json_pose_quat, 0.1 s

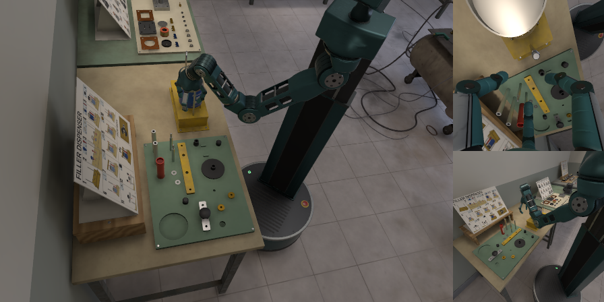R 261 -452 982, 0 0 -100, 21 98 0, 70, tips 0 -48 153, 35 20 153, -35 20 153. Base. Camera 1084 73 1974, -56 -22 -80, -51 85 13
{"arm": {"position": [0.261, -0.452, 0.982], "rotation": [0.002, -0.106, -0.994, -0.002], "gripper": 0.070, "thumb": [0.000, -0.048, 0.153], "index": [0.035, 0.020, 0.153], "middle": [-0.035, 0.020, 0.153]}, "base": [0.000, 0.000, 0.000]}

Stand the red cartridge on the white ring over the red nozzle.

{"arm": {"position": [0.307, -0.423, 0.973], "rotation": [0.001, -0.110, -0.994, -0.001], "gripper": 0.049, "thumb": [0.000, -0.036, 0.153], "index": [0.025, 0.014, 0.153], "middle": [-0.025, 0.014, 0.153]}}
